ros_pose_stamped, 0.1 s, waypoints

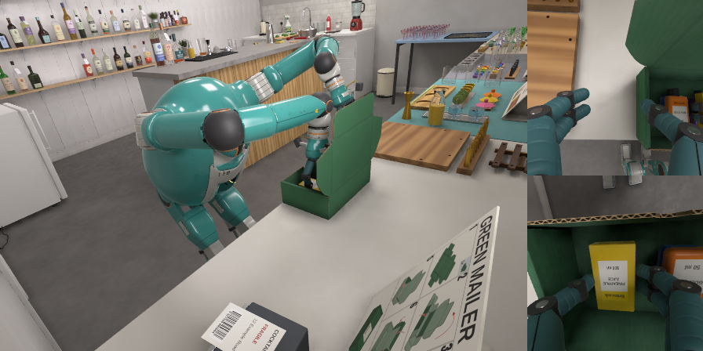R 479 15 847, 0 -13 -99, 3 99 -12, 48, tips 0 -34 145, 12 31 147, -12 31 147. L 494 246 945, 50 -3 -87, -4 -100 1, 65, tips 0 41 145, 12 -41 147, -12 -40 147. Base. Camera 915 -679 1326, -60 65 -47, 77 63 -11
right_pose: {position: {x: 0.4792, y: 0.0150, z: 0.8467}, orientation: {x: 0.016, y: 0.998, z: -0.063, w: 0.001}}
right_gripper: {position: 0.0477}
right_thumb: {thumb_x: 0.0000, thumb_y: -0.0335, thumb_z: 0.1455}
right_index: {index_x: 0.0115, index_y: 0.0313, index_z: 0.1467}
right_middle: {middle_x: -0.0115, middle_y: 0.0312, middle_z: 0.1468}
left_pose: {position: {x: 0.4941, y: 0.2463, z: 0.9451}, orientation: {x: 0.966, y: -0.018, z: 0.258, w: 0.012}}
left_gripper: {position: 0.0645}
left_thumb: {thumb_x: 0.0000, thumb_y: 0.0414, thumb_z: 0.1454}
left_index: {index_x: 0.0115, index_y: -0.0405, index_z: 0.1468}
left_middle: {middle_x: -0.0115, middle_y: -0.0399, middle_z: 0.1467}
base: {forward: 0.0000, left: 0.0000, turn_left: 0.000}

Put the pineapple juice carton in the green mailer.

right_pose: {position: {x: 0.4797, y: 0.0144, z: 0.8463}, orientation: {x: 0.017, y: 0.998, z: -0.065, w: 0.002}}
right_gripper: {position: 0.0333}
right_thumb: {thumb_x: 0.0000, thumb_y: -0.0255, thumb_z: 0.1442}
right_index: {index_x: 0.0115, index_y: 0.0250, index_z: 0.1457}
right_middle: {middle_x: -0.0115, middle_y: 0.0251, middle_z: 0.1458}
left_pose: {position: {x: 0.4943, y: 0.2468, z: 0.9456}, orientation: {x: 0.966, y: -0.018, z: 0.258, w: 0.012}}
left_gripper: {position: 0.0646}
left_thumb: {thumb_x: 0.0000, thumb_y: 0.0412, thumb_z: 0.1454}
left_index: {index_x: 0.0115, index_y: -0.0409, index_z: 0.1468}
left_middle: {middle_x: -0.0115, middle_y: -0.0402, middle_z: 0.1467}
base: {forward: -0.0003, left: 0.0000, turn_left: 0.000}
